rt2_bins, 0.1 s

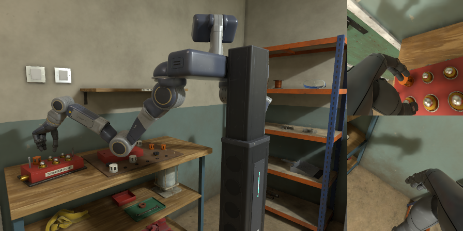R 231 -662 114, 0 0 -100, 100 0 0, 96, tips 15 -12 123, 21 106 124, 4 106 125, -13 107 122, -28 104 102. L 560 524 127, 0 1 -100, -85 -53 -1, 50, tips 15 -14 124, 24 -80 126, 7 -79 126, -10 -41 59, -22 -41 54. Base. Camera -487 698 398, 74 -66 -13, -67 -74 0

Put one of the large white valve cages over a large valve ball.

0 128 128 128 128 128 128 0 128 128 128 128 128 128 128 128 128 128 128 128 128 128 128 117 113 126 127 128 123 118 128 128 128 128 128 128 128 128 128 128 128 128 128 128 128 128 128 128
